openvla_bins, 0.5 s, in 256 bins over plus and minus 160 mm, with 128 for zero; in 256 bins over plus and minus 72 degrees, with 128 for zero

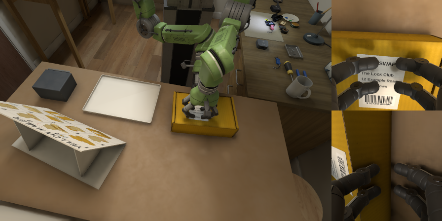R 146 -73 793, -8 98 19, 0 -19 98, 19, tips 18 -17 146, 18 18 147, -18 18 147, -18 -17 146. L 121 14 673, -6 56 82, -100 -8 -1, 20, tips 18 18 131, 18 -18 131, -18 -17 130, -18 18 131. Base. Camera 642, 6 -56 -82

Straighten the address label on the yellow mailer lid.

128 131 126 128 128 128 42 128 127 129 128 128 128 128 128 128 128 127 128 128 129 129 128 128 128 41 128 128 128 128 128 128 128 128 128 128 128 128 128 128 128
